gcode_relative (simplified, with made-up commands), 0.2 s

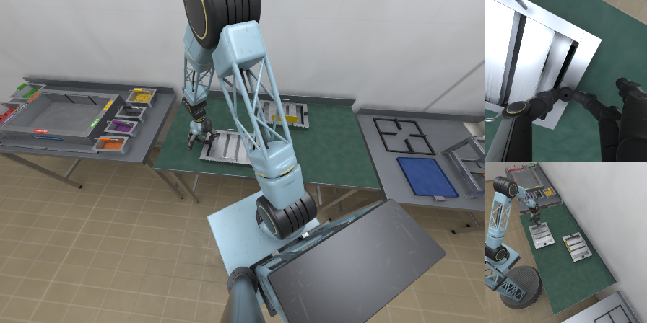R 641 102 65, 0 1 -100, 23 97 0, 21, tips 0 -23 175, 30 98 175, 0 20 177, -30 98 175. Base. Camera 1 173 836, 46 -23 -86, -44 -90 0

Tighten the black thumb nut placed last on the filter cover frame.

G91 G1 X-0.4 Y0.0 Z0.0 A-0.4 B0.1 C-23.1 S5.8
M100 (index) 0.0 -3.5 1.9
M100 (ring) 0.0 -3.4 1.9
